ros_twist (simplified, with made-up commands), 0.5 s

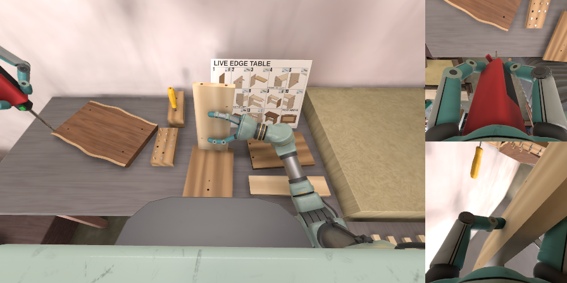R 523 -1 1045, 33 95 -2, -93 32 15, 93, tips 0 10 126, 65 40 145, -60 48 143. L 386 431 1279, 0 0 -100, 50 -87 0, 39, tips 0 24 145, 22 -15 146, -28 -12 146. Base. Head 1 55. Camera 99 3 1521, 57 1 -82, 1 -100 0

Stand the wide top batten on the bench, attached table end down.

right_twist: {linear: {x: 0.000, y: -0.003, z: -0.043}, angular: {x: -0.02, y: -0.13, z: 0.02}}
right_gripper: {position: 0.091}
right_thumb: {thumb_x: 0.000, thumb_y: 0.000, thumb_z: 0.000}
right_index: {index_x: 0.000, index_y: 0.000, index_z: 0.000}
right_middle: {middle_x: 0.000, middle_y: 0.000, middle_z: 0.000}
left_twist: {linear: {x: 0.000, y: 0.000, z: 0.000}, angular: {x: 0.00, y: 0.00, z: 0.00}}
left_gripper: {position: 0.025}
left_thumb: {thumb_x: 0.000, thumb_y: 0.000, thumb_z: 0.000}
left_index: {index_x: -0.001, index_y: -0.003, index_z: 0.000}
left_middle: {middle_x: 0.000, middle_y: 0.000, middle_z: 0.000}
cmd_vel: {linear: {x: 0.000, y: 0.000}, angular: {z: 0.000}}
head: {pan: 0.00, tilt: 0.00}
